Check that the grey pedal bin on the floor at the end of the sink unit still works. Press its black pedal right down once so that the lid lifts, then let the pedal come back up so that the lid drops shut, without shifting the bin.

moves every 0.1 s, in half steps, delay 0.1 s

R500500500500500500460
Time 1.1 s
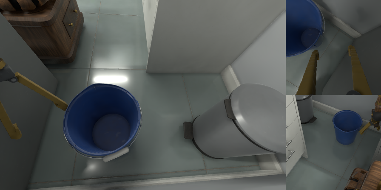C561 R416627287514595472429490430140

R500496511500500500460
R500492526503500501460
R500486543
R502480562503500501460
R509472579503498501460
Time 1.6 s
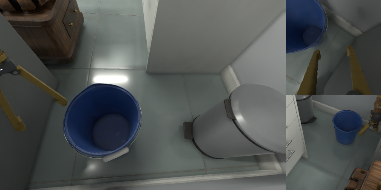C561 R416625294514595472429490430123

R517464593502494504460
R527460597502492504460
R535458596501492502460
R545456589500492500460
R554454584499488498460
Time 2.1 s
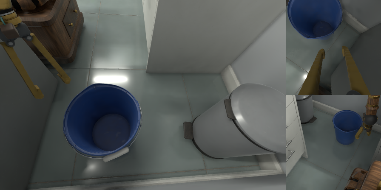C561 R423615319513595473433488426078

R564456577497486499460
R573458572497486497460
R582464563494486496460
R588468557493486494460
R597472547492486492462
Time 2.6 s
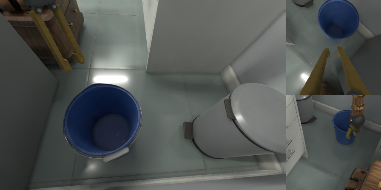C561 R442604339519594470443486419033

R602480538492486490500
R605488530492488490500
R608496520491488489500
R610506509493490488500
R610514500492492486500
